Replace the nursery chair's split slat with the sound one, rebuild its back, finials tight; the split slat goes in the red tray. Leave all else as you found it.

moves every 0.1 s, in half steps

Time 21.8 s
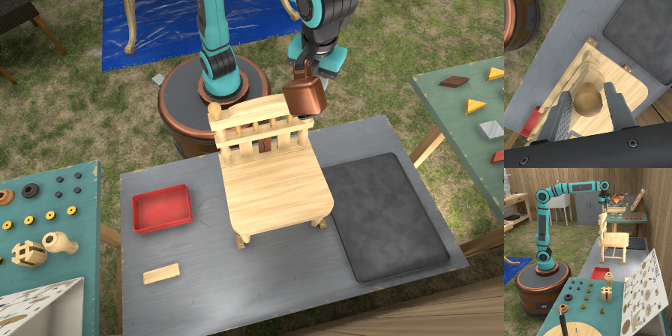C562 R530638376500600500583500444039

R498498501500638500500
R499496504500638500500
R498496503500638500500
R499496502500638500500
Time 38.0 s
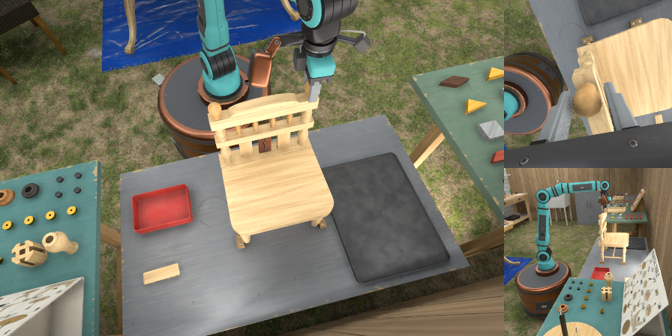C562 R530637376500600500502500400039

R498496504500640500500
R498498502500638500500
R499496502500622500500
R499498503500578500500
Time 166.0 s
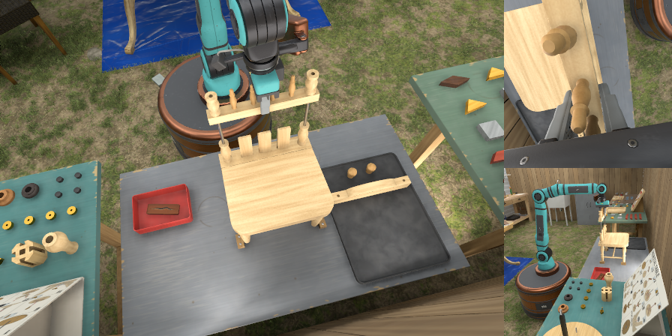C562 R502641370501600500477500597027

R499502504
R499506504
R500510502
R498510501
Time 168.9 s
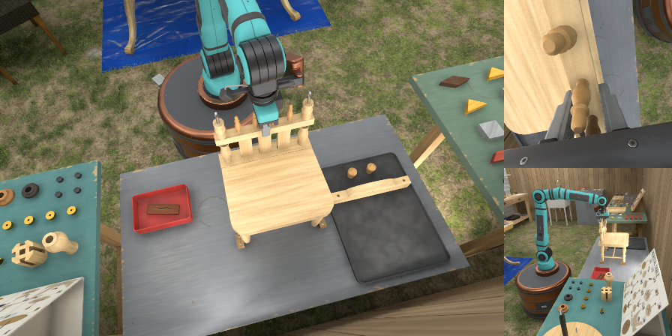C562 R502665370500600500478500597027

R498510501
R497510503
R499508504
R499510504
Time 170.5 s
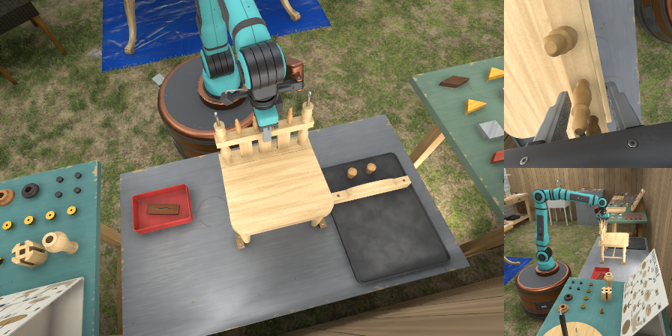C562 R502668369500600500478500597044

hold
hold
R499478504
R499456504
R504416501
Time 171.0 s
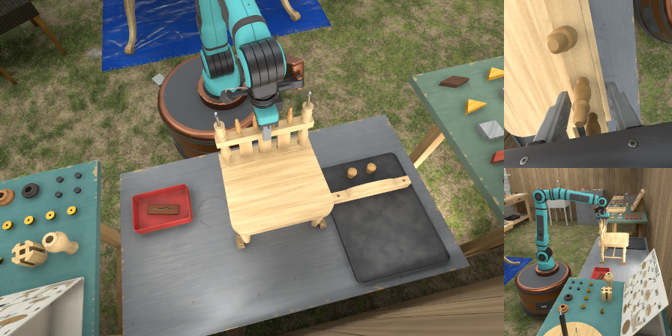C562 R502665370500600500478500597044

R514390495
R536378486
R561386476
R590412466
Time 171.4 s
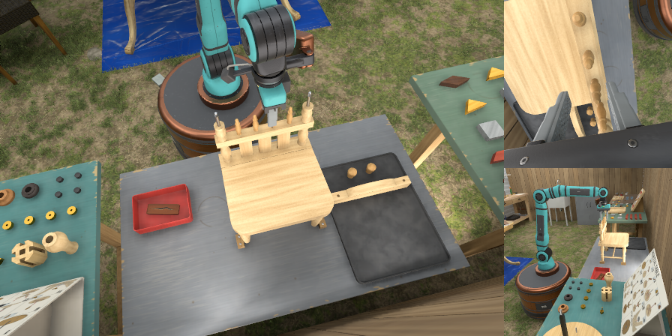C562 R507646368500600500478500597044

R611442459
R624474455
R632496455
R634516463
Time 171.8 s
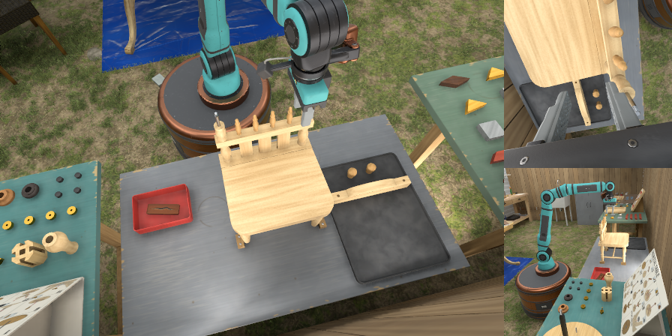C562 R527639360500600500478500597044

R632530469
R628544480
R624556485
R621566492
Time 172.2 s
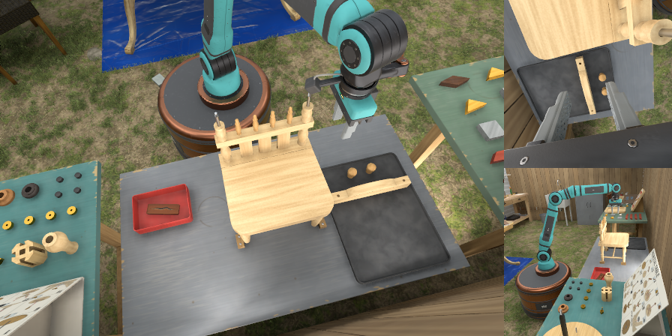C562 R550646355500600500478500597044

R617572498
R615576499
R613578500
R606586501
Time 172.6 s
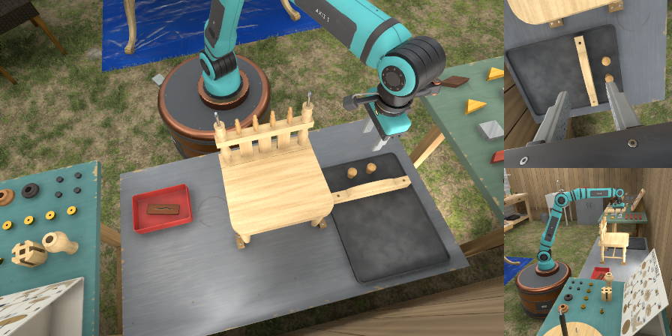C562 R570660354500600500478500597044

R598594501
R582606502
R567616501
R547626500
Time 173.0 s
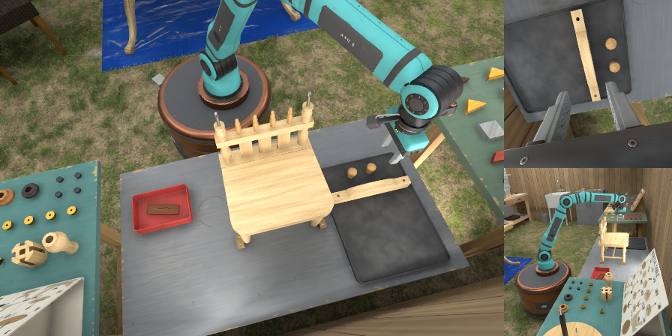C562 R586678354500600500478500597044

R531628501
R514630503
R503622503
R500598502
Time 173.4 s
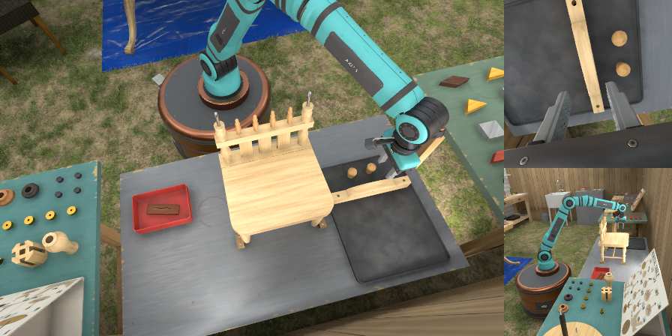C562 R590701354500600500478500597044

R500570502
R500536502
R497512503500502500500
hold
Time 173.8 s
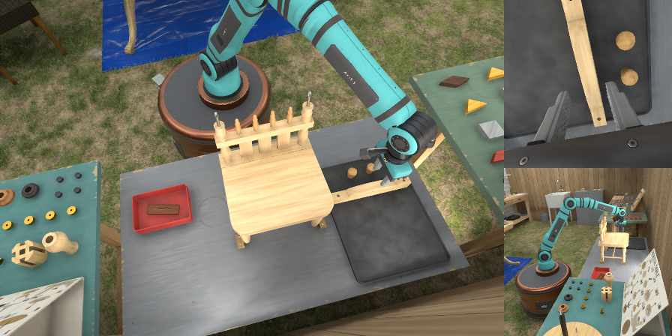C562 R590710354500600500478500597044

hold
hold
R500512500
R500532500500500500497
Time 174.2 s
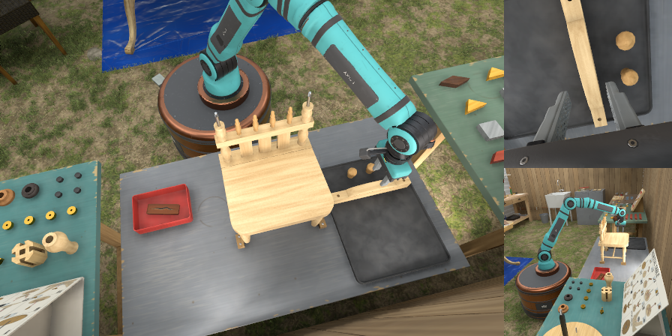C562 R590711354500600500478500598044

R500562500
R498582502
R498596502
R498598502
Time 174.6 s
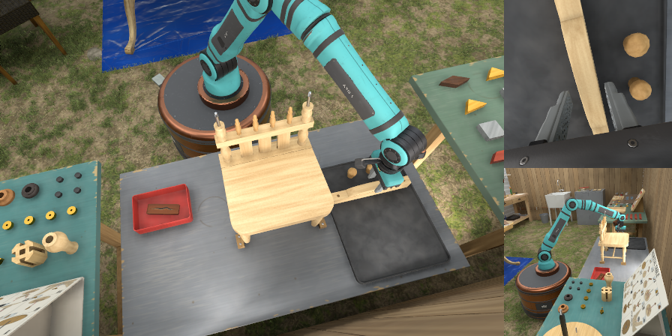C562 R590726354500600500478500598041

R500586502
R500572502
R500552502
R498534502
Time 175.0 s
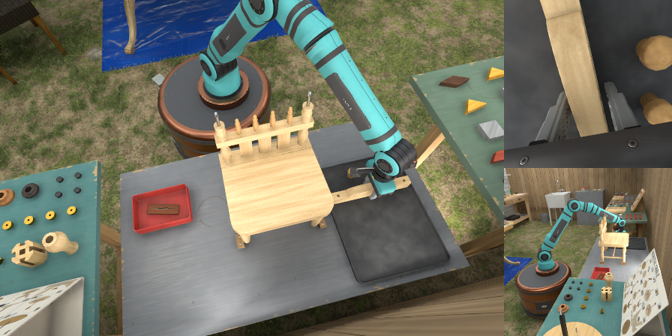C562 R590739354500600500478500598041

R498516502
hold
hold
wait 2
R500496502498498500460
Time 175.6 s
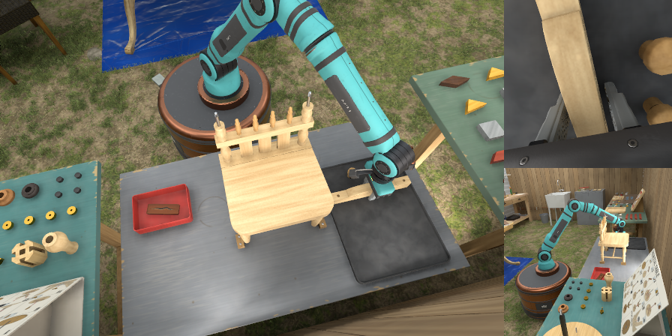C562 R590740354500600500478500598041

hold
hold
R500496502500500500500
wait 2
R500484502
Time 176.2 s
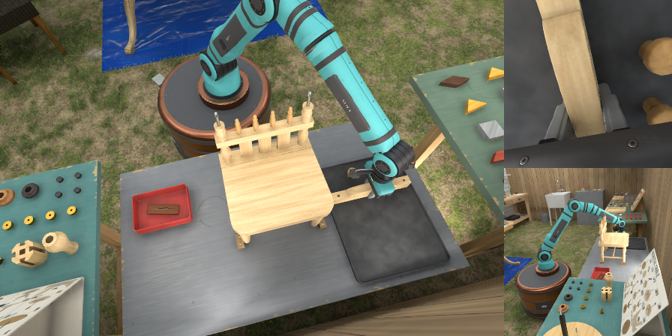C562 R590740354500600500478500597028

R500470502
R500446502
R498424502
R500398500
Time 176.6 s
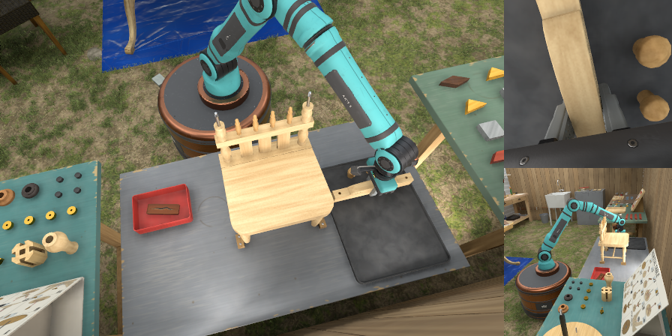C562 R590734354500600500478500597028

R498380500
R500370502
R500364502
R500360502
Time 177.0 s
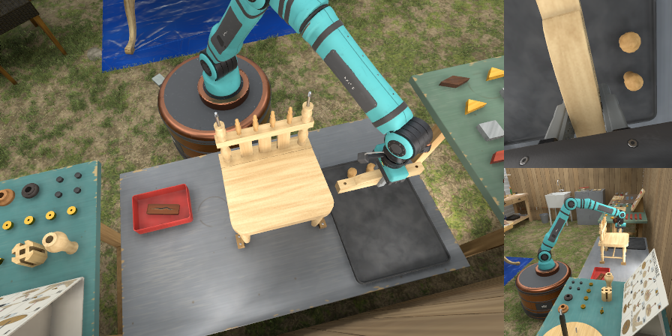C562 R590713354500600500478500597028

R500360502
R498360502
R498362502
R498362502
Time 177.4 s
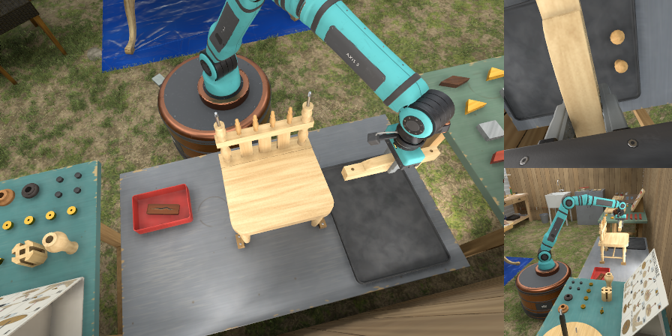C562 R590690354500600500478500597028

R496360501
R489360504
R480362506
R465368508
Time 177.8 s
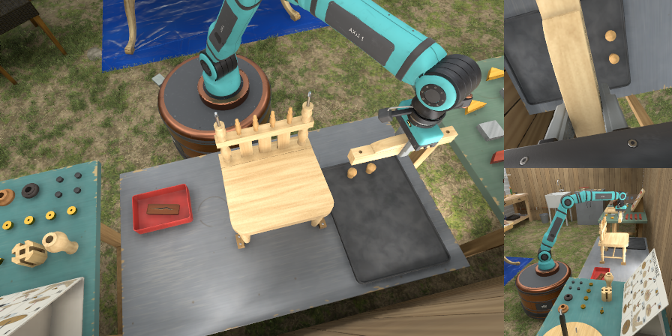C562 R589666354500600500478500597028

R450374511
R429384514
R413394519
R399408520
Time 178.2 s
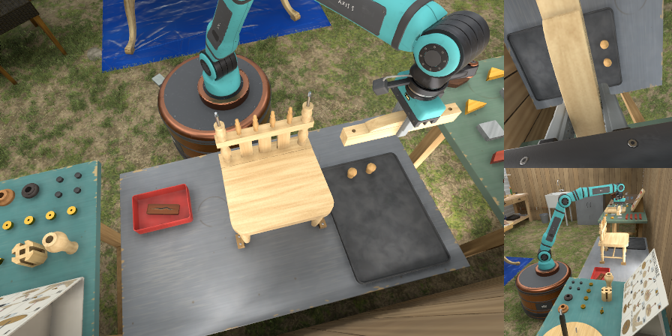C562 R578646356500600500478500597028

R390420522
R381434523
R375444524
R371456525
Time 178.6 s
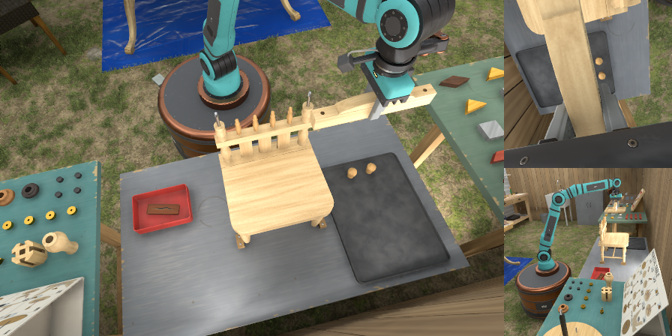C562 R559634359500600500478500597028

R370464526
R368474526
R366482527
R366490525
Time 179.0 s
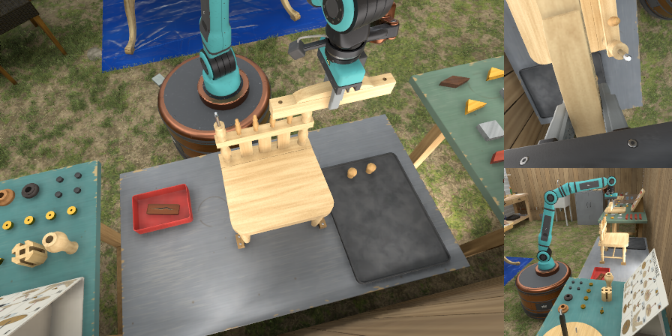C562 R536630363500600500478500597028

R366494525
R373500525
R379504524
R396510520
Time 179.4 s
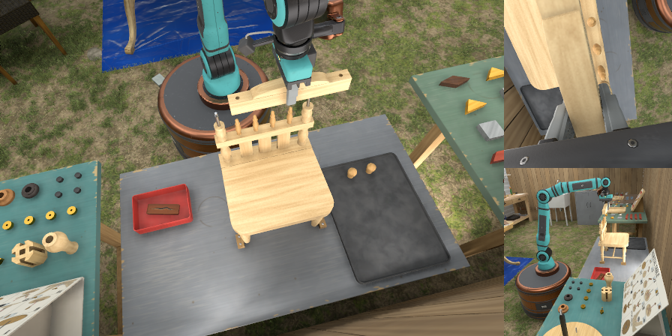C562 R514630367500600500478500597028

R416516516
R446520511
R467522508
R486512505
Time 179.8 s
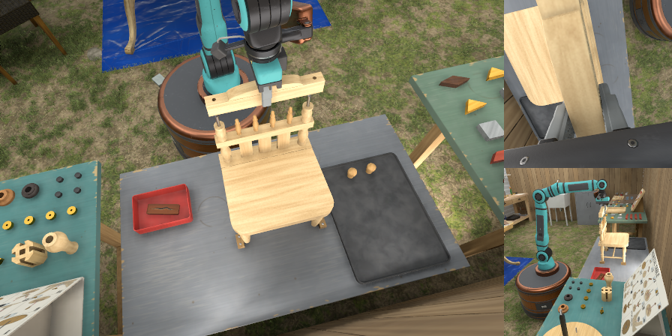C562 R503634369500600500478500597028

hold
R498498502
hold
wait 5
R498500502
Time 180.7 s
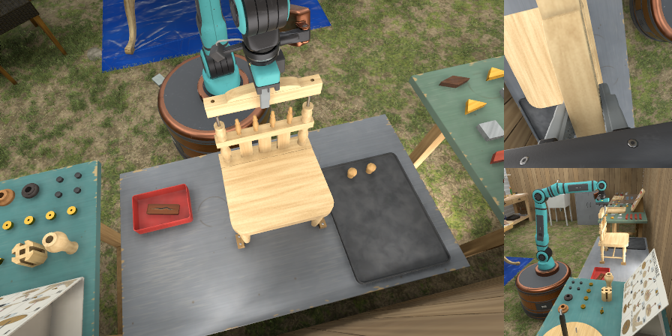C562 R502635369500600500478500598028

R498506502
R497510503
R499510504
R499510504
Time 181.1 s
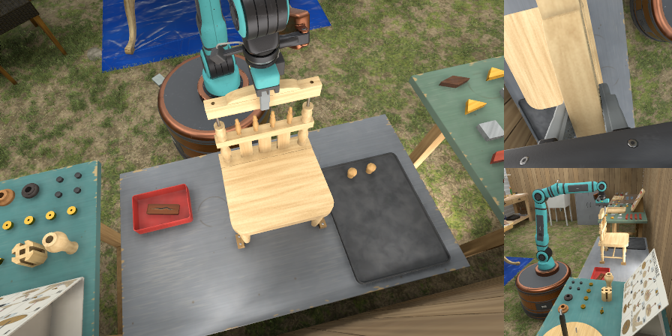C562 R502637369500600500478500597028

R500510502
R498512502
R498510502
R497510503
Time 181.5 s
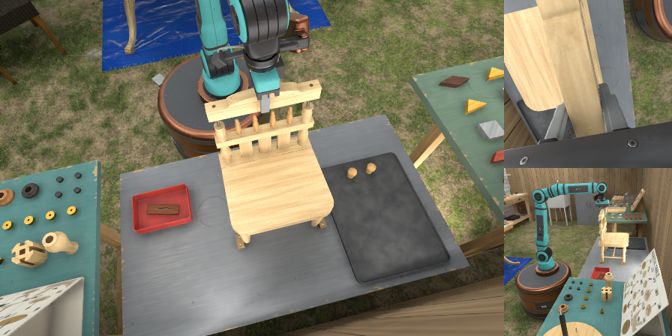C562 R502640369500600500478500597028

R499510504
R498496501
R498492501
hold
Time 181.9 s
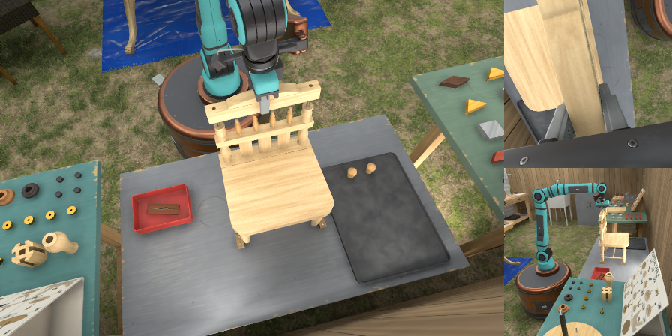C562 R502640369500600500478500597028

hold
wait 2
R500498502
R500500500
R502500500
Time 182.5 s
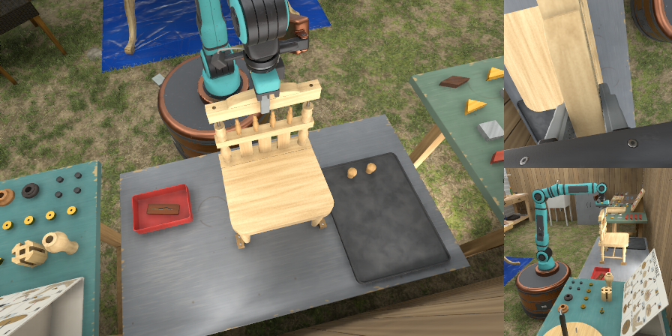C562 R502640369500600500478500597028

R502498502
R501498504
R499498506
hold
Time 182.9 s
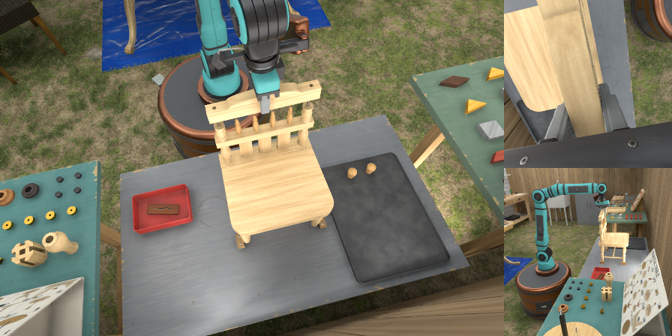C562 R502640370500600500478500597028

R497498505
R495496503
R496496501
R496496499
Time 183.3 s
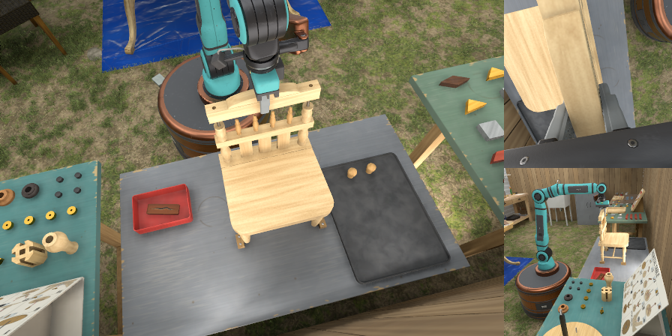C562 R502640370500600500478500597028

R498496498
hold
R502496500
R502496502
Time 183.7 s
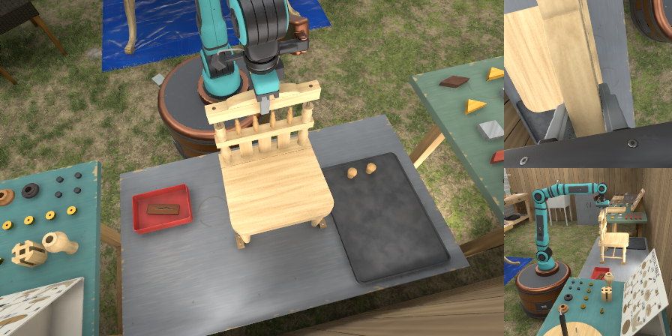C562 R502640369500600500478500597028

hold
R499496504
hold
hold
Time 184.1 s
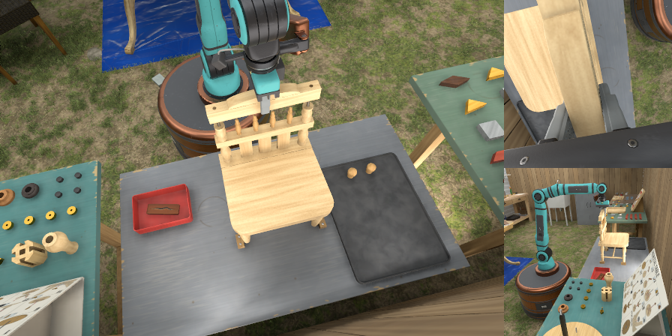C562 R502640369500600500478500597028

hold
hold
R497496503
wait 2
R498498502
R500504502
R500508502
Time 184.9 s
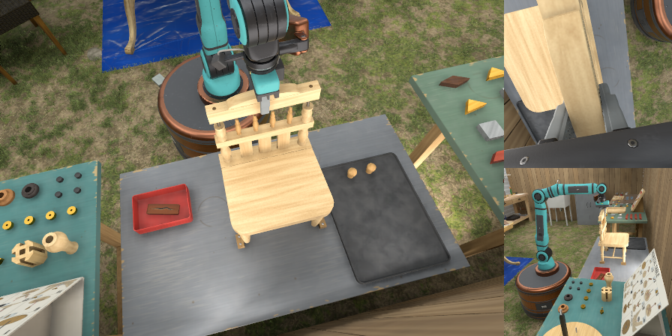C562 R502641370500600500478500598028

R499510504
R497510503
R497510503
R498510502
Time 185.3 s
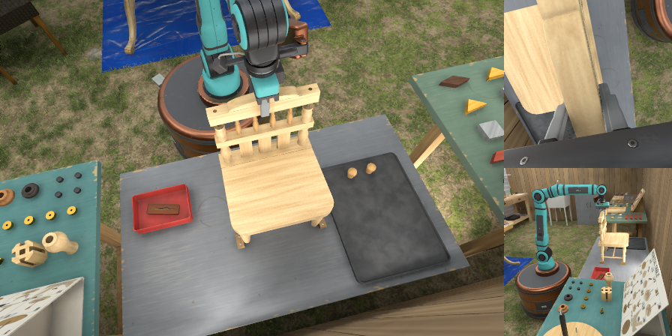C562 R502644370500600500478500597028

R500510502
R500510502
R500510502
R497510503
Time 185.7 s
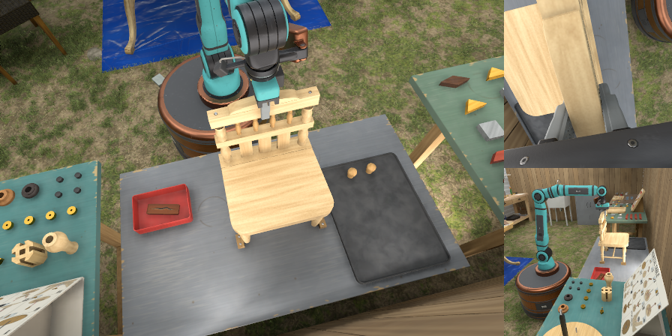C562 R502646370500600500478500598028

R497510503
R497508503
R500508502
R500510502
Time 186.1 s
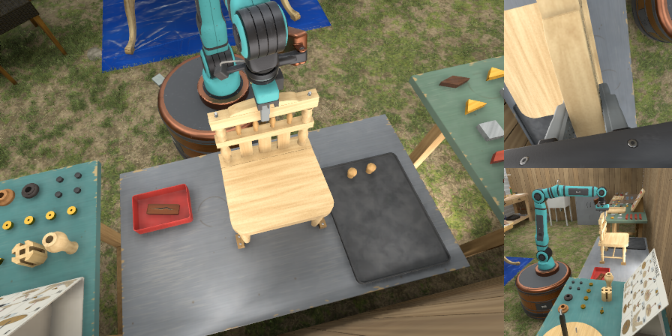C562 R502648370500600500478500598028

R500510502
R500494502
hold
hold
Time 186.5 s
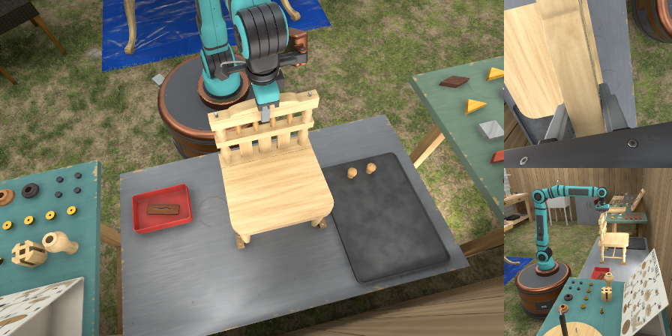C562 R502648370500600500478500597028

R497494503
hold
hold
R498496502500500500516
hold
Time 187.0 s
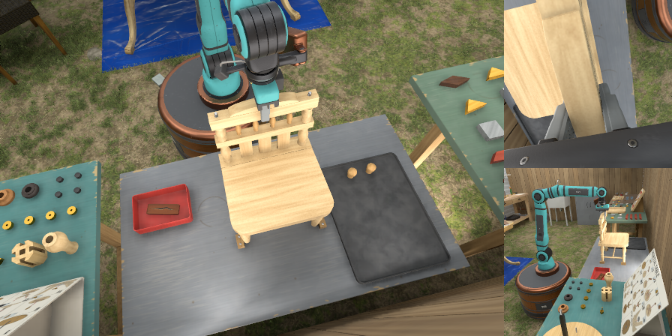C562 R502648370500600500478500597034

hold
R500498502
hold
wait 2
R499476504
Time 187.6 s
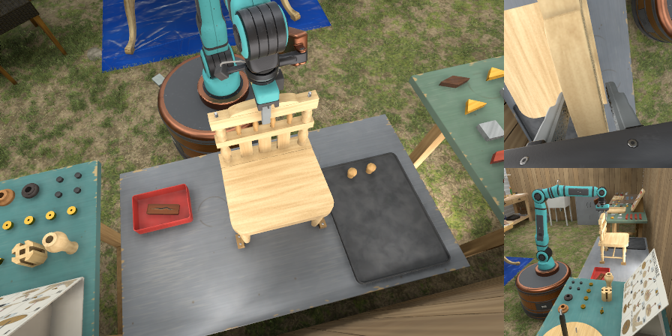C562 R502648370500600500478500598044

R501450504
R513414505
R529394507
R561394510
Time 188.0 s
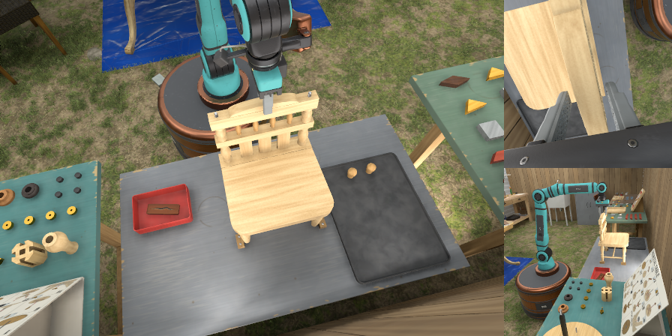C562 R504637370500600500478500597044

R589410514
R613440517
R627466518
R633490519
